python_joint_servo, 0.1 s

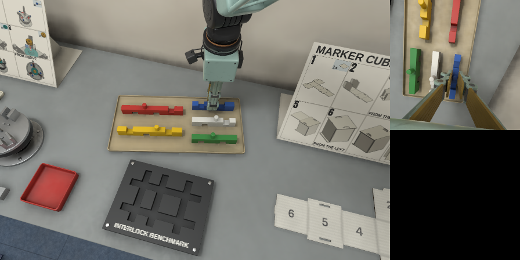R joints -10 56 81 0 43 -73, 933 160 44, 0 0 -100, 99 -11 0, 17. Torso joints 147. Base. Camera 469 284 688, 49 -8 -87, -10 -99 3
arm.servo_j([-0.176, 0.983, 1.416, -0.003, 0.743, -1.282])
arm.gripper.move(0.017)
torso.move(0.147)
base.move(0.000, 0.000, 0.000)

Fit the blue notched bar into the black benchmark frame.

arm.servo_j([-0.176, 0.980, 1.416, -0.003, 0.746, -1.282])
arm.gripper.move(0.000)
